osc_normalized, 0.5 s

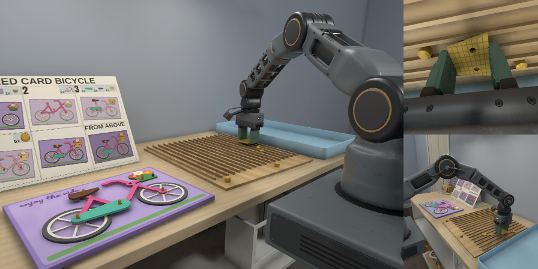R 577 -238 39, 1 0 -100, 100 -5 1, 45. Base. Camera -81 584 291, 73 -65 -23, -66 -75 2

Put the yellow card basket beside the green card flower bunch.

[0.002, -0.003, 0.172, 0.000, 0.000, 0.000, 0.26, 0.000, 0.000, 0.000]
